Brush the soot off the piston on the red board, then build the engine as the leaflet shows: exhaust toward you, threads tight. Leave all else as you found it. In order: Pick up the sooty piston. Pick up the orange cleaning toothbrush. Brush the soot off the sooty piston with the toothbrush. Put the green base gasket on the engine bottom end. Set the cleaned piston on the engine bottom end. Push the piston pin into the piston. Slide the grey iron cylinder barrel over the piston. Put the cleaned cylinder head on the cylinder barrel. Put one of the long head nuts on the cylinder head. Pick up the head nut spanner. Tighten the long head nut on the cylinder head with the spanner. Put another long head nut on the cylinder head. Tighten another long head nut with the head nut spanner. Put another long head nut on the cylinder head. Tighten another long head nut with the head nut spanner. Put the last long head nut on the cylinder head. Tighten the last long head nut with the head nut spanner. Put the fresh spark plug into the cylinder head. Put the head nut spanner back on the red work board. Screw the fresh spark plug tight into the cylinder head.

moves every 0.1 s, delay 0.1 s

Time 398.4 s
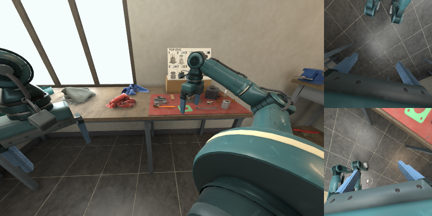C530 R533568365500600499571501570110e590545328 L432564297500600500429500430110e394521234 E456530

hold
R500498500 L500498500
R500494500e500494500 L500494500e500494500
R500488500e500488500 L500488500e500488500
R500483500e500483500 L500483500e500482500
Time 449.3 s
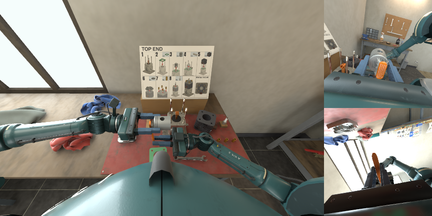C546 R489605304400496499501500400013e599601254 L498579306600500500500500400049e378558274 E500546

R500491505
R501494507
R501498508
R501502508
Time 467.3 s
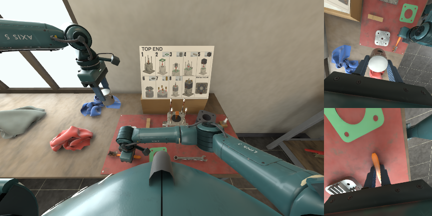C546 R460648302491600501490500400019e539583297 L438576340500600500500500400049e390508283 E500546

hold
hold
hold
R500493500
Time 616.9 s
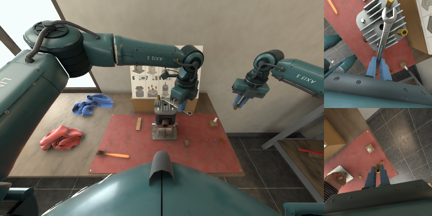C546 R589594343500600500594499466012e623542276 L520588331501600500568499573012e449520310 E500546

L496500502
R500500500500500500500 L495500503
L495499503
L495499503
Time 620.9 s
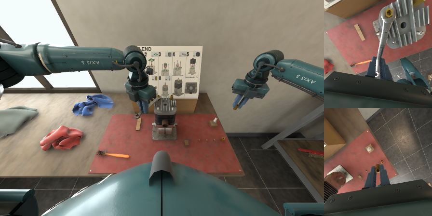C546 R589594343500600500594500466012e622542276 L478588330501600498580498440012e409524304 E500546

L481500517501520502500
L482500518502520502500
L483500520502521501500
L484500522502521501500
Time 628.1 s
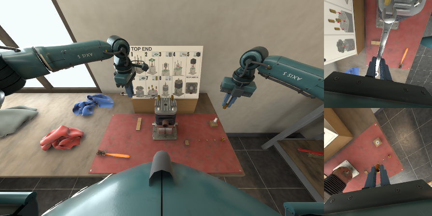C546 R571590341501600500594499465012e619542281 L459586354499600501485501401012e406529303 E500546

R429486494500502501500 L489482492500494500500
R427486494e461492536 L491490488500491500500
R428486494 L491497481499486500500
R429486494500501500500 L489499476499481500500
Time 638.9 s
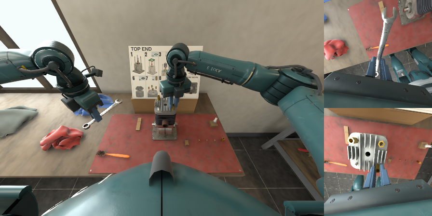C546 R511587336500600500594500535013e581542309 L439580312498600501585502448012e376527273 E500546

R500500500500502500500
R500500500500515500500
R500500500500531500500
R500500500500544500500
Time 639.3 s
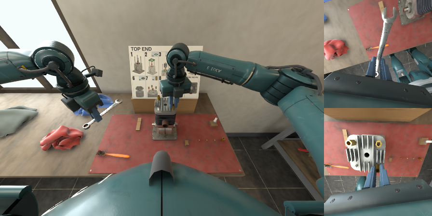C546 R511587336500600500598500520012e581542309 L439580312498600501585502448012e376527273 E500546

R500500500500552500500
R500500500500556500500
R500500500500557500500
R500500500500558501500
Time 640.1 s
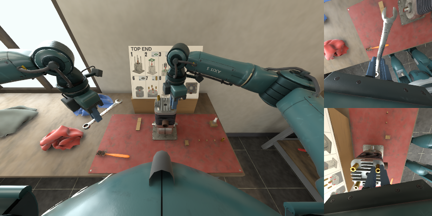C546 R511587336500600500518500402012e581543309 L439580312498600501585502448012e376527273 E500546

R499500500500558501500
R499500500500558501500
R499500500500557501500
R500500500500557501500
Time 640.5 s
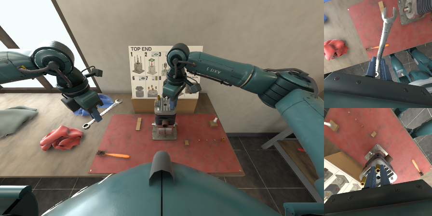C546 R511587336500600500439500421012e581544309 L439580312498600501585502448012e376527273 E500546

R500500500500558501500
R500500500500557501500
R500500500500557501500
R500500500500558501500
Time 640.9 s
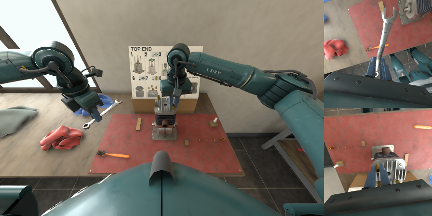C546 R511588336500600500400500492012e581545309 L439580312498600501585502448012e376527273 E500546

R500500500500558501500
R500500500500558501500
R500500500500557501500
R500500500500557501500
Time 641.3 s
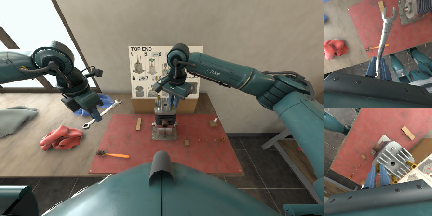C546 R511588336500600500428500569012e580546309 L439580312498600501585502448012e376527273 E500546

R500500500500557501500
R500500500500552501500
R500500500500543501500
R500500500500526500500
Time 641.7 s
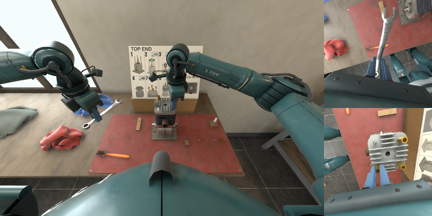C546 R511588336501600500496500600012e580548309 L439580312498600501585502448012e376527273 E500546

R500500500500510500500
hold
hold
R500500500500500500510
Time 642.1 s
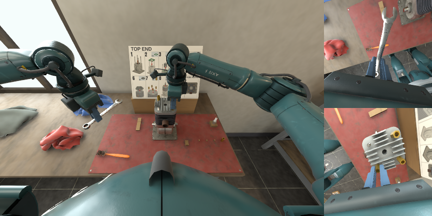C546 R511588336501600500512500599012e580548309 L439580312498600501585502448012e376527273 E500546

hold
hold
hold
R500500500500492500500
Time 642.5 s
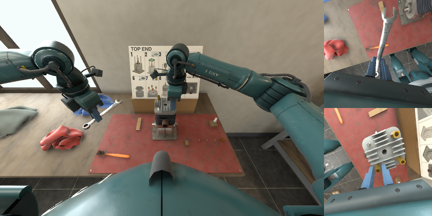C546 R511588336501600500512500599022e580548309 L439580312498600501585502448012e376527273 E500546

R500500500500477500500
R500500500500462500500
R500500500501450500500
R500500500501445500500
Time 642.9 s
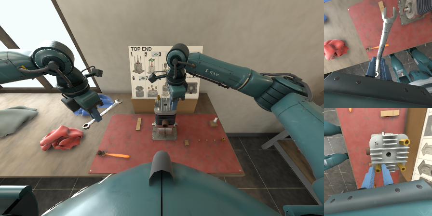C546 R511588336500600500473500596022e580548309 L439580312498600501585502448012e376527273 E500546

R500500500500443500500
R500500500500442500500
R500500500500442500500
R500500500500442500500
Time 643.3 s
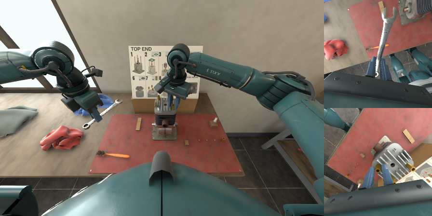C546 R511588336499600500410499544022e581546309 L439580312498600501585502448012e376527273 E500546

R500500500500442500500
R500500500501442500500
R500500500501443500500
R500500500500442499500
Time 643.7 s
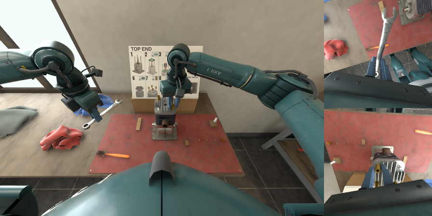C546 R511588336499600500407499463022e581545309 L439580312498600501585502448012e376527273 E500546

R500500500500441499500
R500500500500442500500
R500500500500443500500
R500500500500442500500
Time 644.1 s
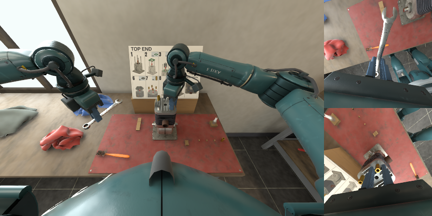C546 R511588336500600499467499406022e581544309 L439580312498600501585502448012e376527273 E500546

R500500500500442500500
R500500500500442500500
R501500500500442500500
R500500500500441500500
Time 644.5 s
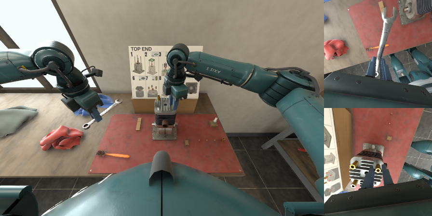C546 R511588336500600499548499412022e581543309 L439580312498600501585502448012e376527273 E500546

R500499500501442500500
R500499500501442500500
R500500500500442499500
R500501500500445499500
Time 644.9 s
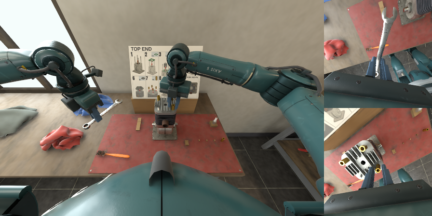C546 R511588336500600500598500478022e581542309 L439580312498600501585502448012e376527273 E500546

R500500500500452500500
R500500500500464500500
R500500500500482500500
R500500500500495500478
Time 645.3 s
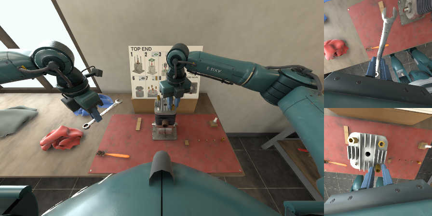C546 R511588336501600500592499538022e581542309 L439580312498600501585502448012e376527273 E500546

hold
hold
hold
hold
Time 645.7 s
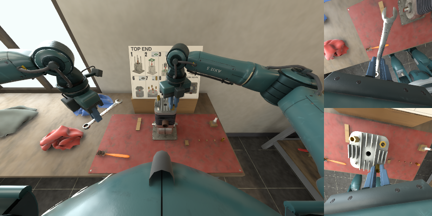C546 R511588336500600500592500539012e581542309 L439580312498600501585502448012e376527273 E500546

hold
R500500500500508500500
R500500500500523500500
R500500500500538500500
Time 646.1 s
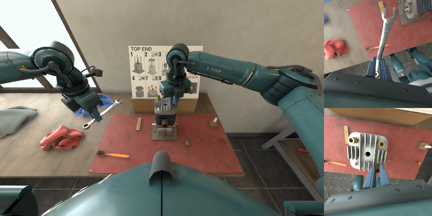C546 R511588336501600500595499531012e581542309 L439580312498600501585502448012e376527273 E500546

R500500500500549500500
R500500500500554500500
R500500500500557501500
R500500500500558501500
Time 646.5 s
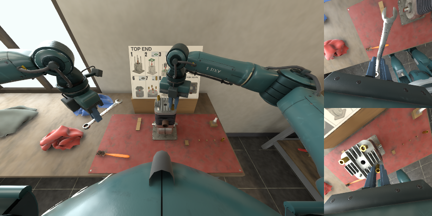C546 R511588336501600500592499461012e581542309 L439580312498600501585502448012e376527273 E500546

R500500500500557501500
R500500500500557501500
R499500500500557501500
R499500500500558501500
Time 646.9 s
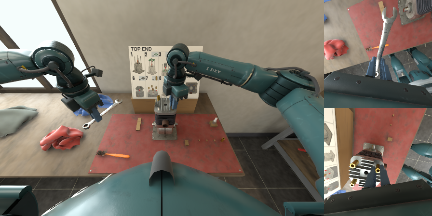C546 R511588336500600500533499406012e581543309 L439580312498600501585502448012e376527273 E500546

R499500500500558501500
R499500500500558501500
R499500500500557501500
R499500500500557501500
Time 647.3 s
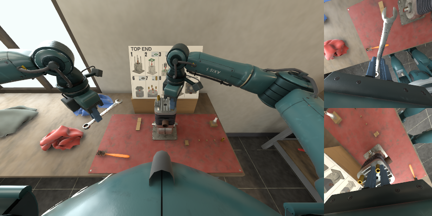C546 R511588336500600499452500412012e581544309 L439580312498600501585502448012e376527273 E500546

R499500500500557501500
R500500500501557501500
R500500500501557501500
R500500501500558501500
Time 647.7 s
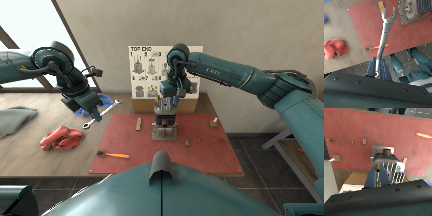C546 R511588336500600500403500477012e581545309 L439580312498600501585502448012e376527273 E500546

R500501501500557501500
R500501501500558501500
R500501501500558501500
R500501500500557501500
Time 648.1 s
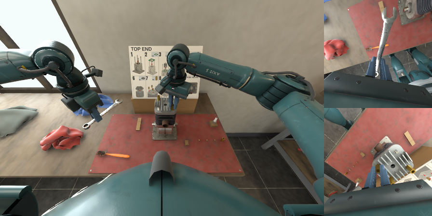C546 R511588336500600500418500557012e580546309 L439580312498600501585502448012e376527273 E500546

R500501500500557501500
R500501500500554501500
R500501500500548500500
R500501500500535500500
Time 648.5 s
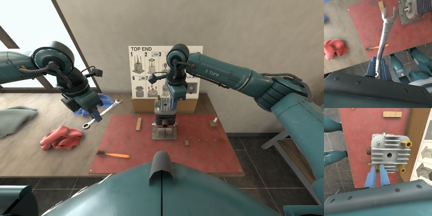C546 R511588336500600500483500599012e580548309 L439580312498600501585502448012e376527273 E500546

R500501500500518500500
hold
hold
R500501500500499500510
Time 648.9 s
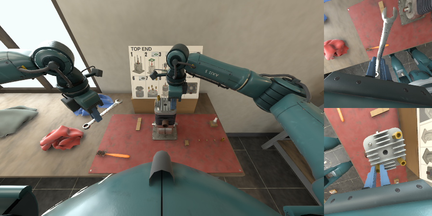C546 R511588336501600500507500600012e580548309 L439580312498600501585502448012e376527273 E500546

hold
hold
hold
R500499500500498500500
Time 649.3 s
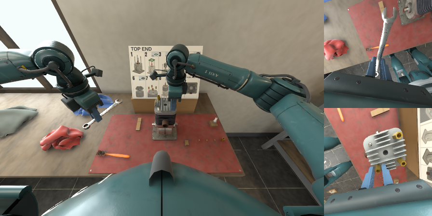C546 R511588336501600500507500600022e580548309 L439580312498600501585502448012e376527273 E500546

R500499500500485500500
R500500500500469500500
R500500500500456500500
R500500500501447500500
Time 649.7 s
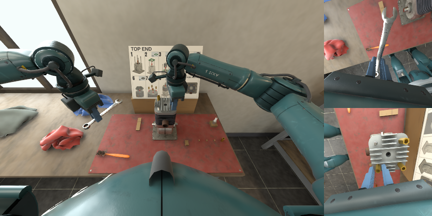C546 R511588336500600500477500597022e580548309 L439580312498600501585502448012e376527273 E500546

R500500500501443500500
R500500500500442500500
R500500500500441500500
R500500500500442500500
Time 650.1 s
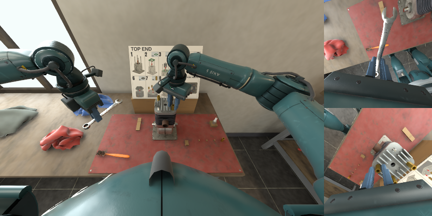C546 R511588336500600500413499549022e581547309 L439580312498600501585502448012e376527273 E500546

R500500500500442500500
R500500500500442500500
R500500500501442500500
R500500500501442500500
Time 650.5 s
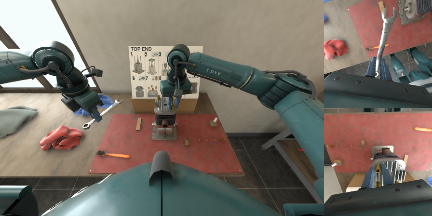C546 R511588336499600500405499468022e581546309 L439580312498600501585502448012e376527273 E500546

R500499500500442499500
R500499500500442499500
R500500500500442500500
R500501500500441500500
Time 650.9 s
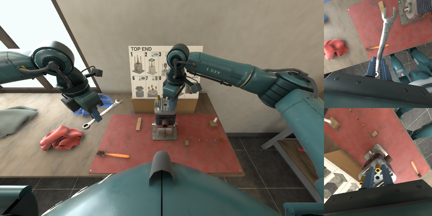C546 R511588336500600500461500408022e581544309 L439580312498600501585502448012e376527273 E500546

R501500500500442500500
R500500500500442500500
R500500500500442500500
R500500500500442500500
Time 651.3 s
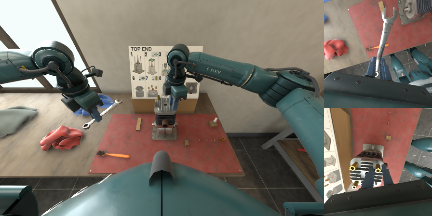C546 R511588336500600499544499410022e581544309 L439580312498600501585502448012e376527273 E500546

R500500500500442500500
R500500500501442500500
R500500500501442500500
R500500500500443499500
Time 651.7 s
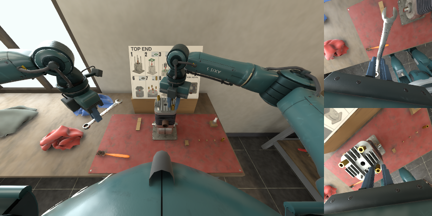C546 R511588336500600500596500473022e581543309 L439580312498600501585502448012e376527273 E500546

R500500500500449499500
R500500500500457500500
R500500500500473500500
R500500500500489500478
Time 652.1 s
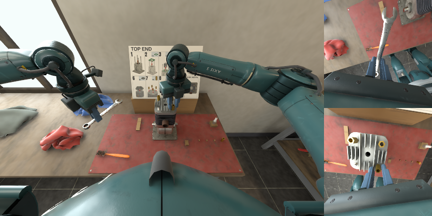C546 R511588336500600500591500540022e581542309 L439580312498600501585502448012e376527273 E500546

hold
hold
R500500500
R500500500500502500500
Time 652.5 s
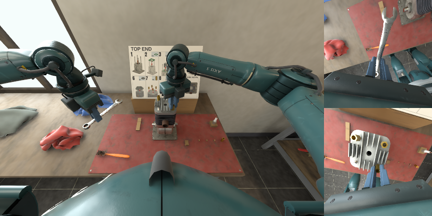C546 R511588336500600500590500544012e581542309 L439580312498600501585502448012e376527273 E500546

R500500500500514500500
R500500500500530500500
R500500500500543500500
R500500500500551500500
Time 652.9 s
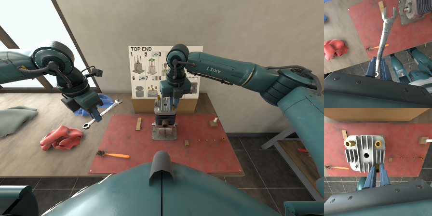C546 R511588336501600500599499516012e581542309 L439580312498600501585502448012e376527273 E500546

R500500500500554500500
R500500500500555501500
R500500500500555501500
R500500500500555501500
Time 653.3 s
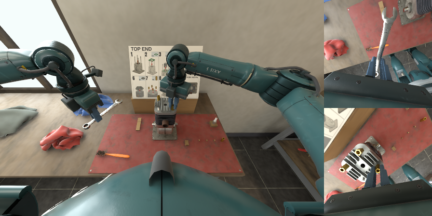C546 R511588336501600500581499442012e581543309 L439580312498600501585502448012e376527273 E500546

R500500500500556501500
R499500500500556501500
R499500500500555501500
R499500500500555501500
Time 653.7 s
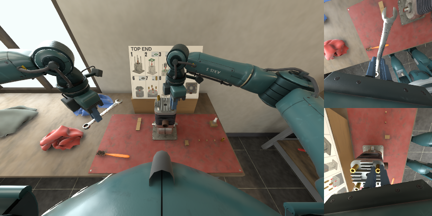C546 R511588336501600500514499401012e581544309 L439580312498600501585502448012e376527273 E500546

R499500500500555501500
R499500500500556501500
R499500500500556501500
R499500500500555501500
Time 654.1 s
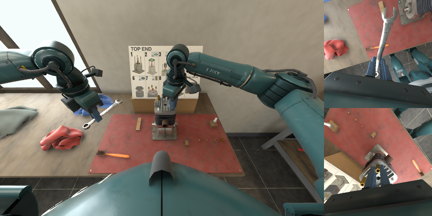C546 R511588336500600499439500421012e580545309 L439580312498600501585502448012e376527273 E500546

R499500500501555501500
R500500500501555501500
R500500501501550501500
R500500501500542501500
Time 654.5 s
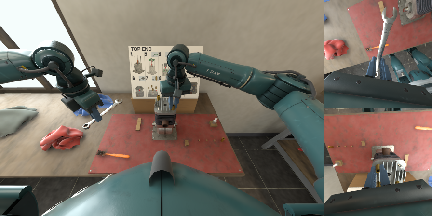C546 R511588336500600500401500489012e581546309 L439580312498600501585502448012e376527273 E500546

R500500501500533501500
R500500501500526501500
R500500500500522501500
R500500501500522501500
